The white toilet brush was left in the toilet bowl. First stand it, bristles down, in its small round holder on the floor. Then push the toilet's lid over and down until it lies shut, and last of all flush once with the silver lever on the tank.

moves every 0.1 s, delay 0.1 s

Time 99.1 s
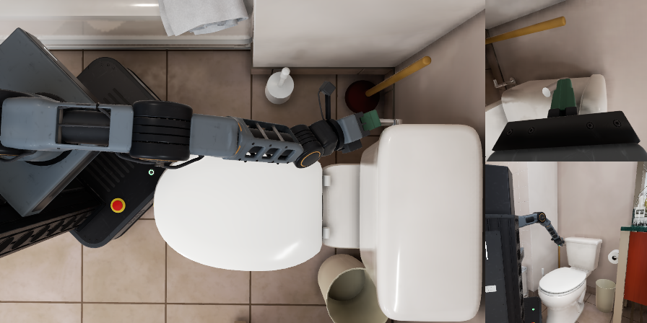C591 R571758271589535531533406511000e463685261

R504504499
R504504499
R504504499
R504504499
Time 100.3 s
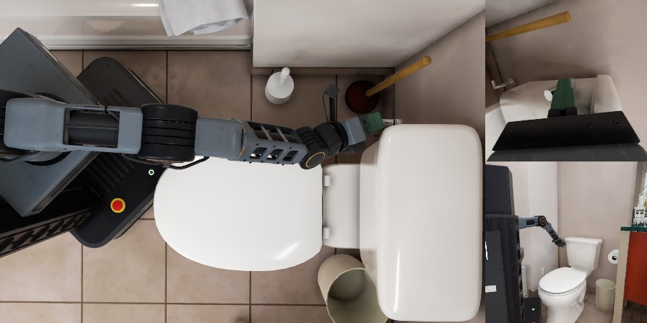C591 R574764270589534531532406511000e465694261

R500509500
R500510500
R500510500
R499510500
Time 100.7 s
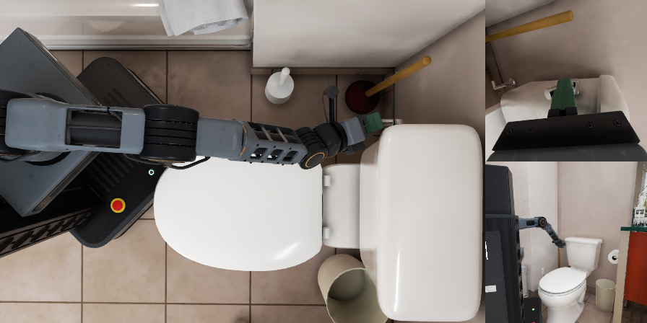C591 R574766270589533531531406511000e465696261

R499510500
R499511500
R498512500
R498512500
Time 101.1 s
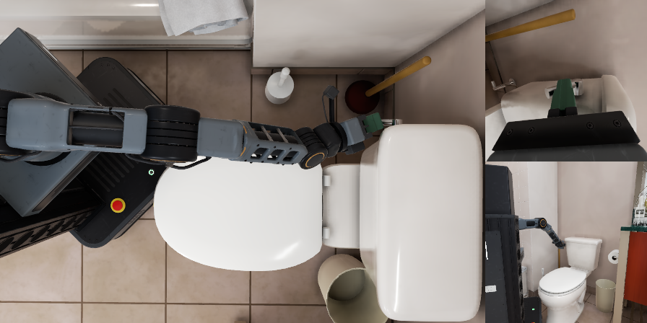C591 R575768270589533531531406511000e465698261

R498512500
R498513500
R498514500
R498514500
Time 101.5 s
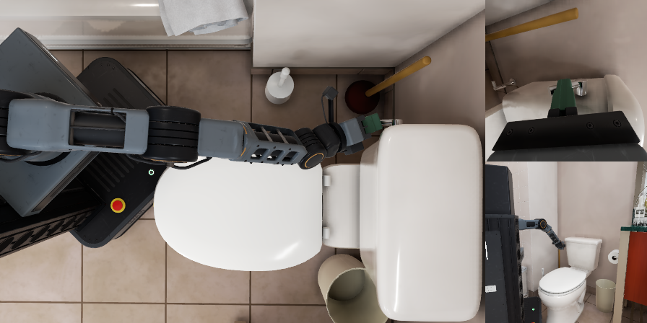C591 R575769270589532531530405511000e465700261

R497516500
R501501500500500500500
hold
hold
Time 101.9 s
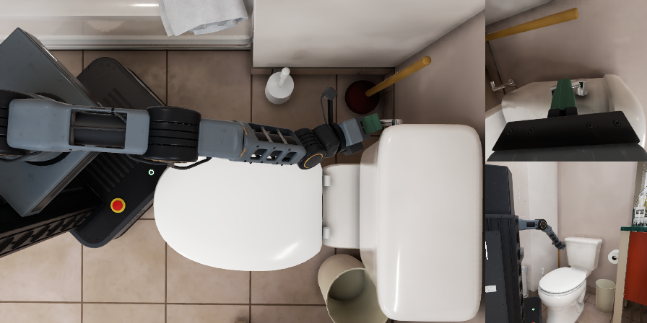C591 R575770270590531532529405511000e465700261

hold
hold
hold
hold
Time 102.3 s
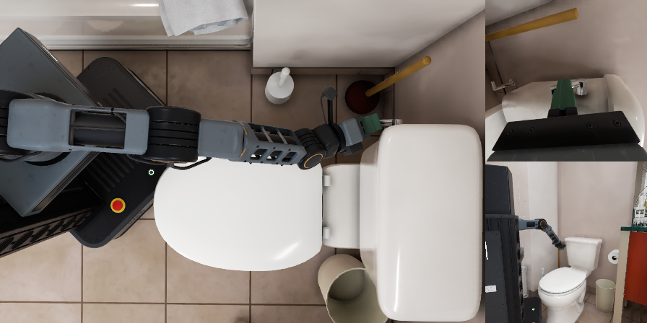C591 R574770270589532532530405511000e465700261

R502501501
R502495501
R502488501
R499481501
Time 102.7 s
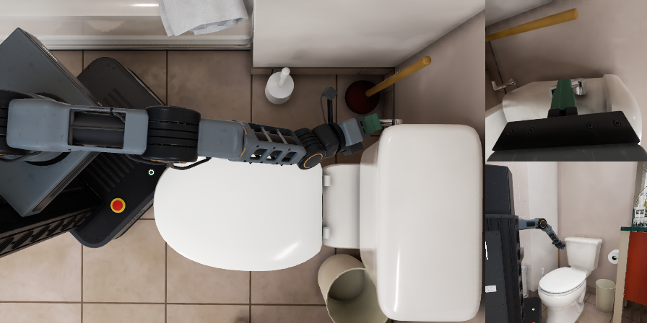C591 R574768270589532531530405511000e465699261

R495478501500500500540
R484480501500500500540
R471482501500499500540
R460480500500499500540
